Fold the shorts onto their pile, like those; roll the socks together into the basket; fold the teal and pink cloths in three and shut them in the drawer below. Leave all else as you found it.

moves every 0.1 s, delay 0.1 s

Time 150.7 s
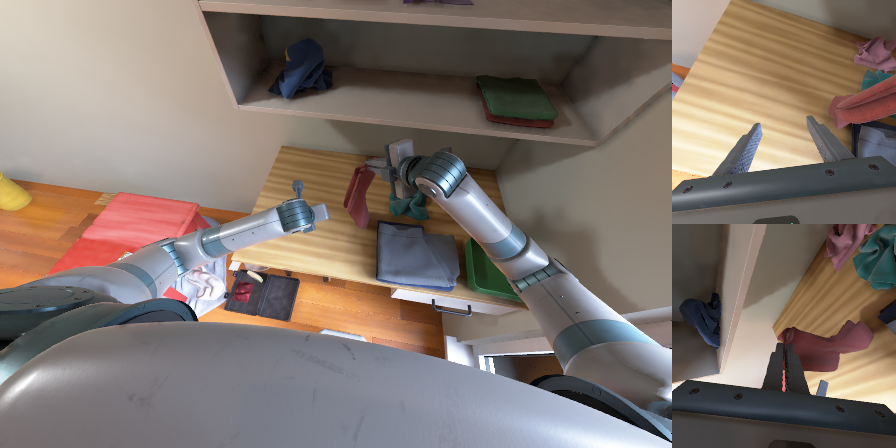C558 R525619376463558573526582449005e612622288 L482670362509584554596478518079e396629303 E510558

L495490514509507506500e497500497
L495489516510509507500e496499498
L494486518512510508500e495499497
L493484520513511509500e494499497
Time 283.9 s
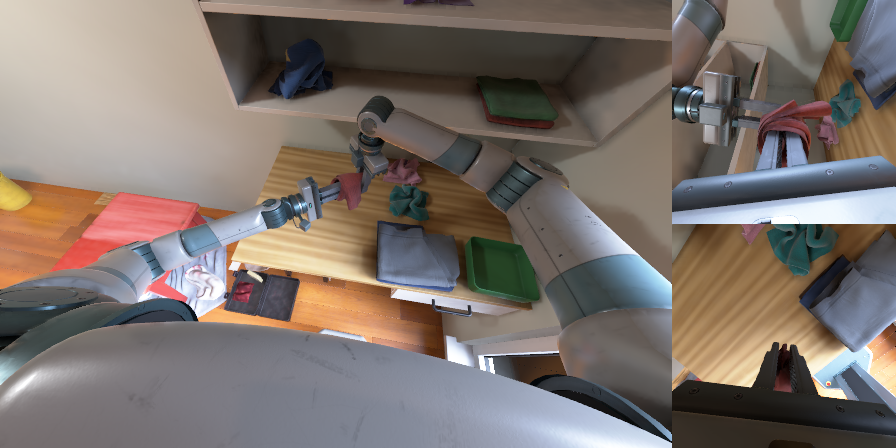C558 R521646376497600506546507411018e593585323 L515638373589505546508597475007e384624297 E510558

hold
R500499499501500500497
hold
R500499498500500501497
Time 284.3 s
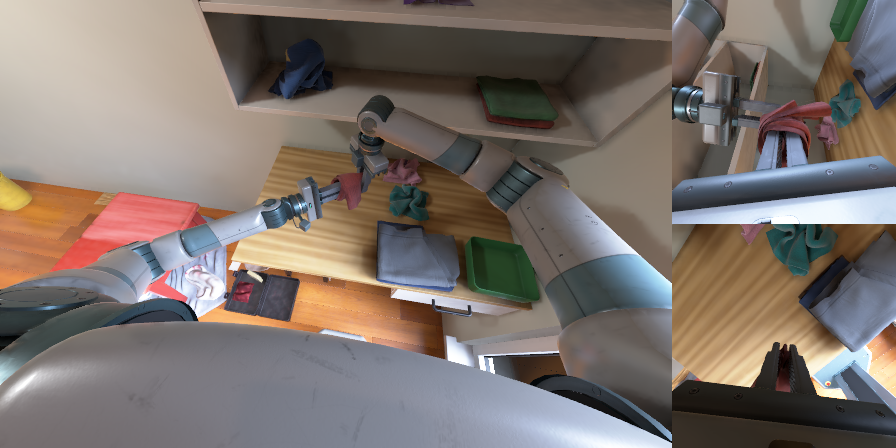C558 R522646376497600506546507411016e593585323 L515638373589505546508597475007e384624297 E510558

hold
R501499498500500500497
R501499499500500500497 L501499499
R500499499500500500497 L499499498
R500499498500500500497 L497499497
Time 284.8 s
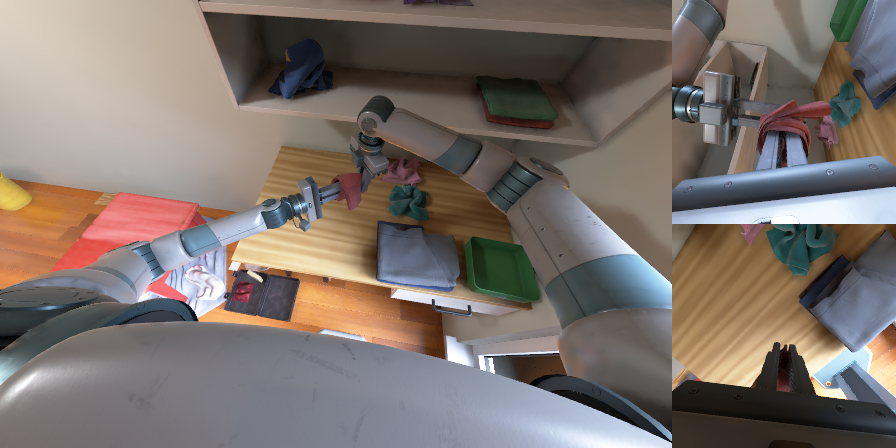C558 R522646376497600506546507411015e593585323 L515638373589505546508597475007e383624297 E510558

R500499498500500500497 L495499496
R501499498500500500497 L494498495
R501498499500500500497 L493498494
R502499499500500500497 L492498494
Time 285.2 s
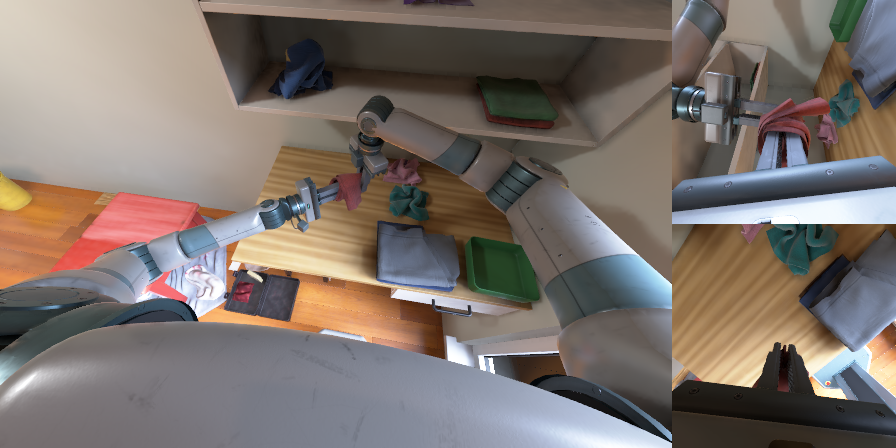C558 R521646376497600506546506411013e593585323 L513638373589505546508597475007e382624296 E510558

L492499494
R502499499501500500497 L492499494500501499500
L492499494
L493499494
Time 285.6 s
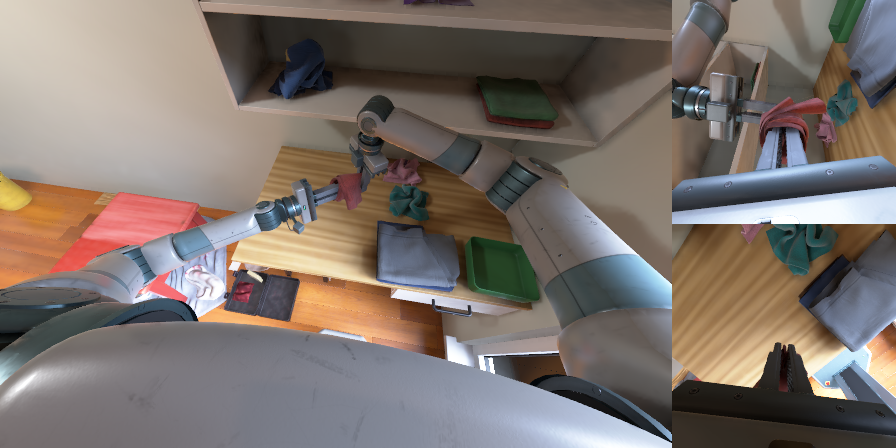C558 R521646376497600506546506411011e593585323 L510637371589504546508596475007e380623294 E510558

L494498495
L496498496
L497499497
hold
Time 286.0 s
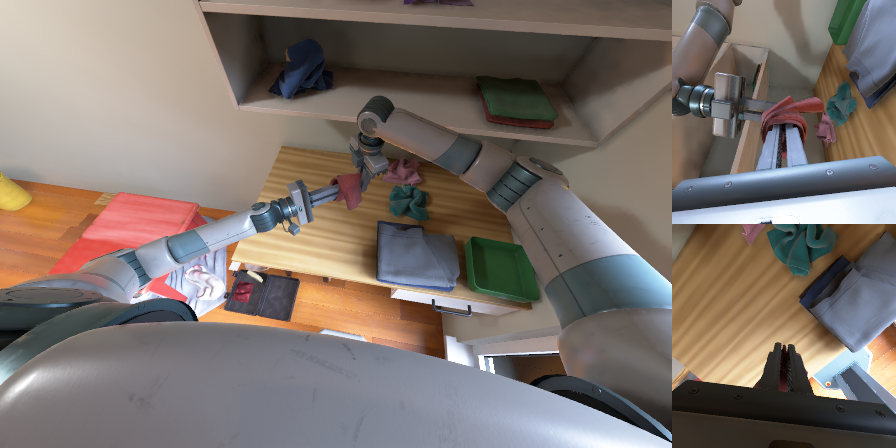C558 R521646376497600506546507411011e593585323 L508637370589504546509596475007e378623292 E510558

hold
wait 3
L502499499
hold
hold
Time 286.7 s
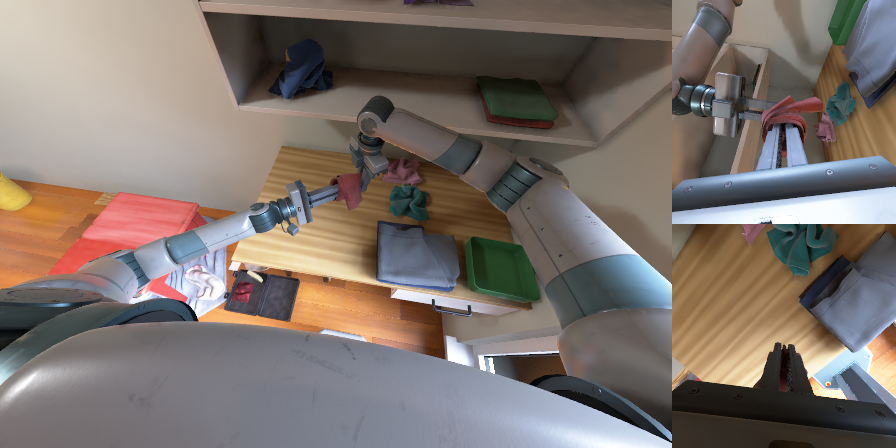C558 R521646376497600506546507411011e593585323 L507637370589504545509596475007e378623291 E510558

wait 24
L500499498
L497499496
L492499494
L487498492
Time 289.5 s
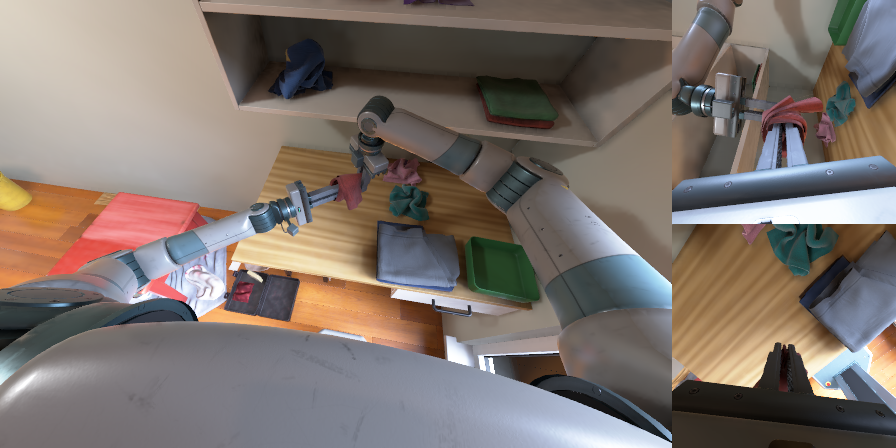C558 R521646376497600506546507411011e593585323 L507637369589504545509596475007e378623291 E510558

L484498491
L482498489500500501500
L481498488
L481497488
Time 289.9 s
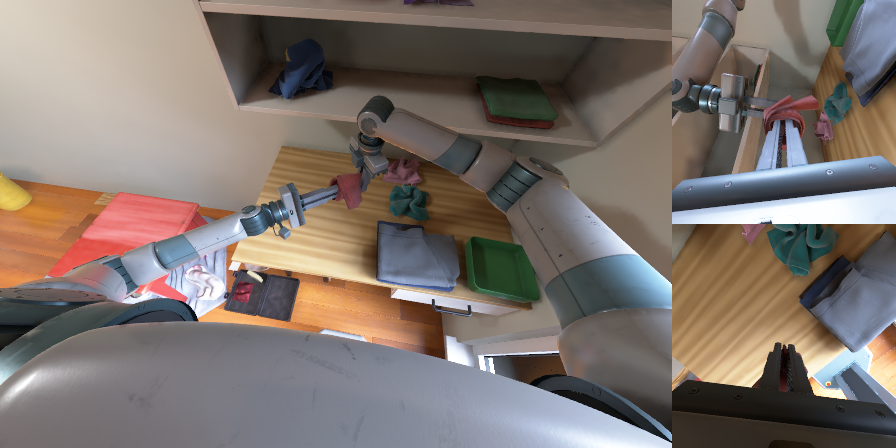C558 R521646376497600506546507411011e593585323 L501637366589504546508596475007e374622287 E510558

L480498488
L481498489
L482498489
L485498490501500500500
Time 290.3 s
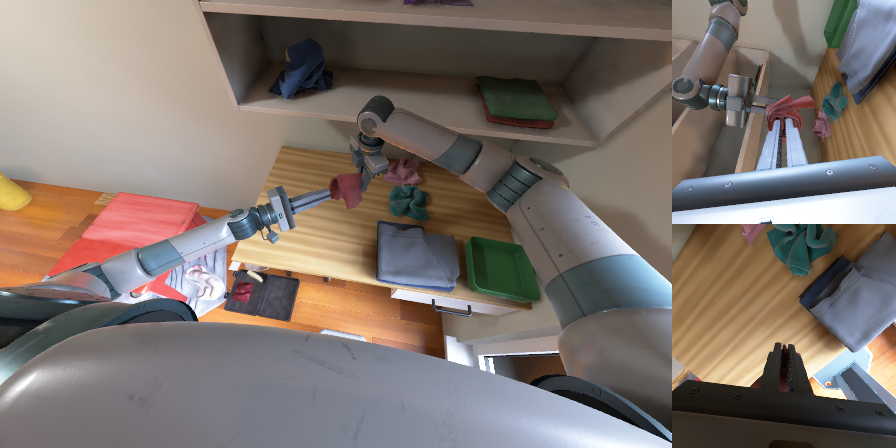C558 R522646376497600506546507411011e593585323 L493637362589505545508596475007e367619280 E510558

L488498492
L493499494
hold
L500499498
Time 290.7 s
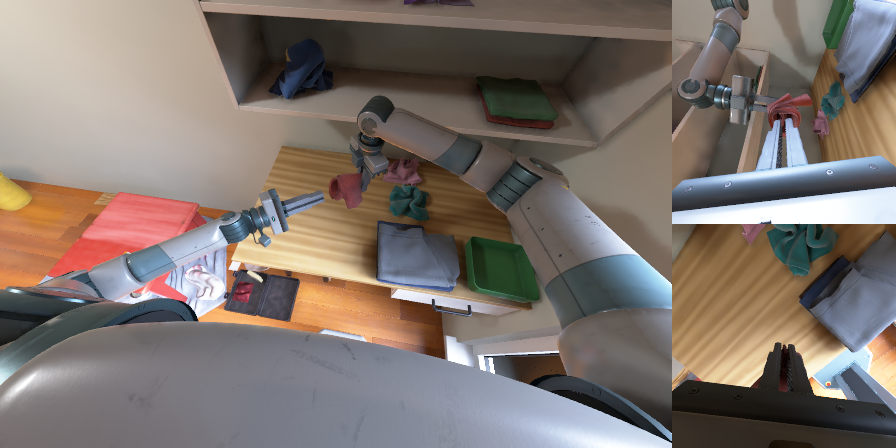C558 R522646376497600506546507411011e593585323 L490636360589505546508597475007e365618277 E510558

hold
hold
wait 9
R502500498500501501500
R508503498501504501500
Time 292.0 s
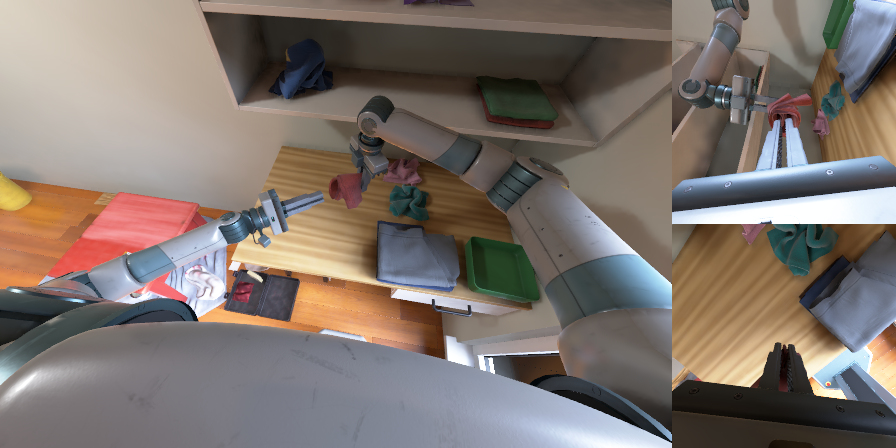C558 R522646376497600506546507411011e593585323 L490636360589504546508597475007e365618276 E510558

R516508497502506501500
R524513496503508500500
R529516496503509501500e524509487
R532518495503509501500
